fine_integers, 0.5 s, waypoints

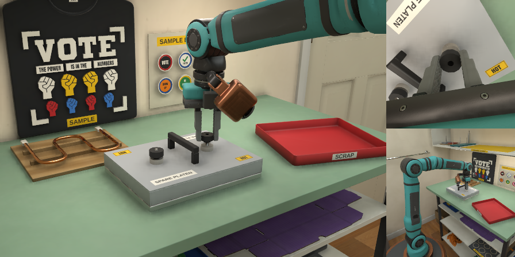R 679 41 83, 0 0 -100, -45 -89 0, 29. Camera -69 590 432, 78 -53 -34, -56 -83 2
67919,4127,8347,30500,-7328,8,2889

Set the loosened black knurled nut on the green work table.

68862,-524,10305,29252,-11494,28,87
